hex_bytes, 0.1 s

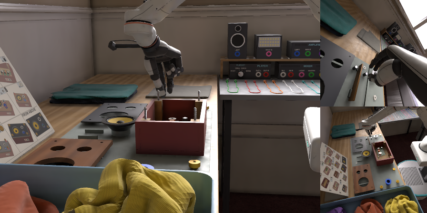R 10 254 1339, 21 97 9, 31 -15 94, 20, tips 21 46 176, 34 87 178, 9 87 178, -14 57 93, -30 55 85. Base. Camera 347, 0 23 97, 100 2 0

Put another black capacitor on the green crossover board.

800800800800800800DA2800800800800800800800800800800800800800800800800800800
